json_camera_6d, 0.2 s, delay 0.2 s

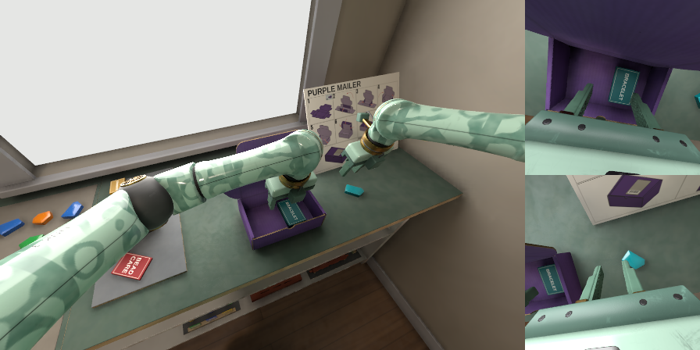R 263 -15 596, -9 49 87, 94 -26 24, 34. L 61 71 547, -6 55 83, 94 -26 24, 67. Base. Head 0 46. Camera 1336, 0 -69 -72
{"right": {"position": [0.263, -0.015, 0.596], "rotation": [-0.340, -0.831, 0.440, 0.936, -0.257, 0.240], "gripper": 0.034}, "left": {"position": [0.061, 0.071, 0.547], "rotation": [-0.348, -0.792, 0.502, 0.936, -0.262, 0.236], "gripper": 0.067}, "base": [0.000, 0.000, 0.000], "head": [-0.001, 0.804]}

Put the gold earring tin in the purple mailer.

{"right": {"position": [0.263, -0.015, 0.596], "rotation": [-0.340, -0.831, 0.440, 0.936, -0.257, 0.239], "gripper": 0.034}, "left": {"position": [-0.056, 0.095, 0.506], "rotation": [-0.358, -0.804, 0.474, 0.931, -0.267, 0.249], "gripper": 0.070}, "base": [0.000, 0.000, 0.000], "head": [-0.002, 0.804]}
